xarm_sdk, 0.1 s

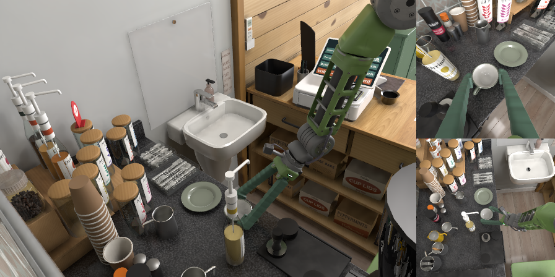R 614 430 45, 40 53 -74, 79 -61 0, 84. Camera 173 934 844, 59 -53 -61, -72 -69 -9
arm.set_servo_cartesian([614.5, 430.5, 44.9, -179.8, -41.9, 52.3])
arm.set_gripper_position(511)

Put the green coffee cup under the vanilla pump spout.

arm.set_servo_cartesian([614.6, 430.6, 44.8, -179.8, -41.9, 52.4])
arm.set_gripper_position(450)
